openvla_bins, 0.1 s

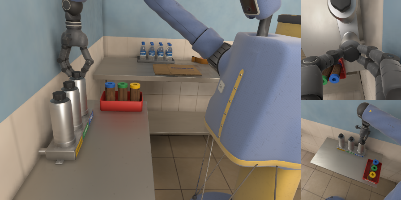R -316 -121 955, -7 92 38, -98 -13 14, 31, tips 0 -28 176, 15 25 177, -15 25 178. Base. Camera 511, 5 -92 -39

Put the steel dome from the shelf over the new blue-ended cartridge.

127 128 128 131 98 116 57 128 127 128 128 129 128 128 129 128 128 128 128
